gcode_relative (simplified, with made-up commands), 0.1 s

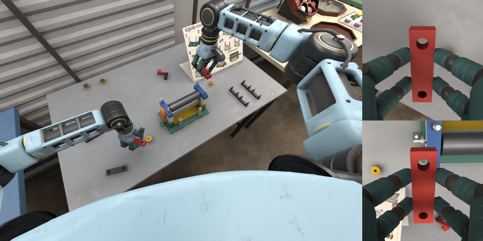R 574 -214 237, 0 0 -100, -33 94 0, 17, tips 18 -16 130, 19 18 130, -19 17 131, -19 -16 130. L 363 142 91, 0 1 -100, 85 -53 -1, 17, tips 18 16 129, 19 -17 130, -19 -17 130, -19 16 130. Base. Camera 114 -12 674, 46 -10 -88, -21 -98 0

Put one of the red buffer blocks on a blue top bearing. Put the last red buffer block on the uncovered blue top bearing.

T1 G91 G1 X-0.4 Y0.2 Z0.2 A0.0 B0.0 C0.0 S2.5
T2 G91 G1 X0.0 Y0.0 Z0.0 A0.0 B0.0 C0.0 S2.6
M100 (base) -11.7 3.3 0.0
